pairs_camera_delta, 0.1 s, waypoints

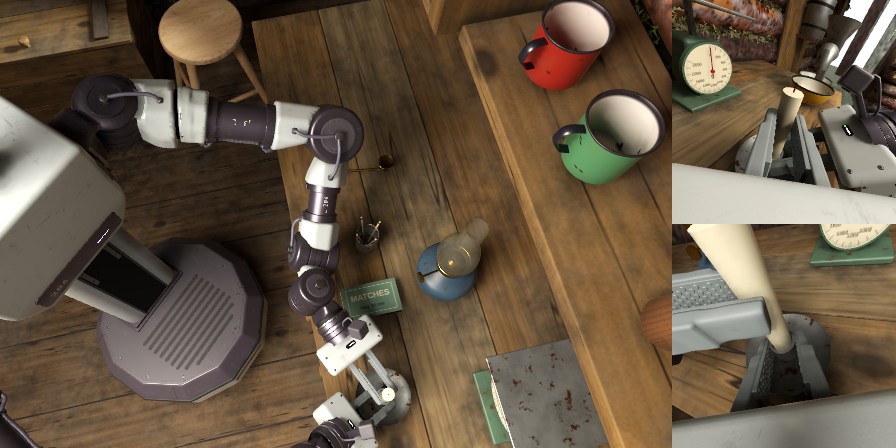R 93 317 949, 68 -30 67, 61 74 -28, 28. L 92 301 877, 60 79 -16, -80 57 -20, 20. Camera 1016, -1 -35 -94

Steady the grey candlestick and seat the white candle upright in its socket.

R: position x=+0 y=+0 z=+0 rotation rx=+0.1 ry=+0.1 rz=+0.1 grip=+18 | L: position x=+0 y=+0 z=+0 rotation rx=+0.3 ry=-0.1 rz=+0.0 grip=+20
